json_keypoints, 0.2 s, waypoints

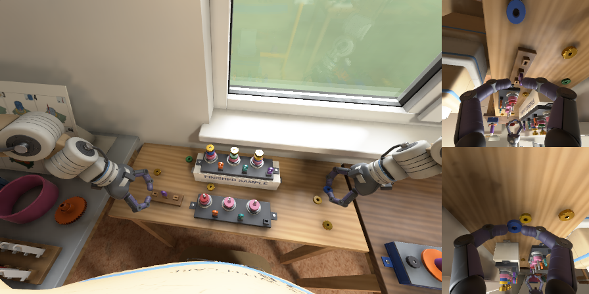R 381 -305 41, 5 40 -91, -99 10 -1, 20, tips 0 -20 130, 0 17 130. L 286 248 64, 8 -39 -92, 98 21 0, 16, tips 0 18 130, 0 -15 130. Base. Camera 99 8 585, 61 8 -79, 12 -99 0
{"right": {"points": [375.0, -353.0, 150.8, 400.5, -306.8, 41.2, 360.8, -302.8, 41.0], "thumb": [0.0, -19.9, 130.0], "index": [0.0, 16.7, 130.1]}, "left": {"points": [275.9, 294.8, 174.2, 303.9, 251.3, 64.4, 268.3, 243.7, 64.4], "thumb": [0.0, 18.5, 130.1], "index": [0.0, -14.5, 130.2]}, "base": [0.0, 0.0, 0.000]}

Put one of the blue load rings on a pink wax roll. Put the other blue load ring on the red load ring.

{"right": {"points": [358.3, -304.0, 165.5, 376.6, -257.0, 55.9, 351.8, -254.3, 55.8], "thumb": [0.0, -11.1, 124.8], "index": [0.0, 3.7, 123.5]}, "left": {"points": [266.2, 329.1, 157.1, 307.2, 291.4, 47.3, 254.3, 274.7, 47.3], "thumb": [0.0, 26.5, 130.7], "index": [0.0, -25.7, 130.9]}, "base": [0.2, 0.1, 0.000]}
